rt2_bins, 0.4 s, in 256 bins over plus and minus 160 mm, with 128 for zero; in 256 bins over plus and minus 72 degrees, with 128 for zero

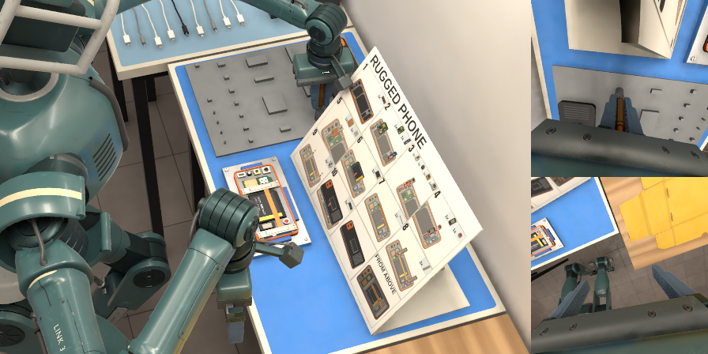R 300 -328 253, 0 0 -100, 0 -100 0, 110. L 548 211 61, 2 -1 -100, -100 -5 -2, 12. Base. Camera 233 -949 1360, 11 60 -79, 99 -14 2

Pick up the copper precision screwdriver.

0 128 128 128 128 128 128 0 128 129 146 128 128 128 255 128 128 128
